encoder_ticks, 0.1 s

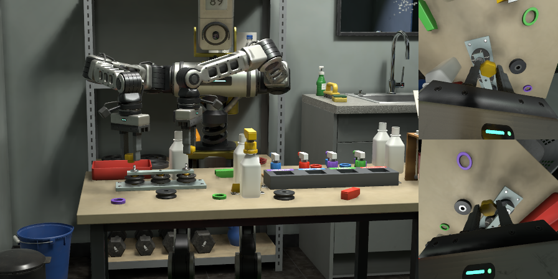R joints 103 34 -108 68 -76 84 -112, 555 -238 113, -1 1 -100, -60 -80 0, 35. L joints 111 -9 -118 60 -55 76 132, 483 -74 122, -1 0 -100, 96 -29 -1, 34. Torso joints 342. Base. Camera 2453 14 464, -99 -1 -16, -1 100 0
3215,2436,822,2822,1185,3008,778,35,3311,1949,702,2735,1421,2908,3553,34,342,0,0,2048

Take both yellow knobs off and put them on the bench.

3176,2388,823,2729,1176,2990,730,0,3281,1947,709,2675,1400,2930,3405,0,343,0,0,2048
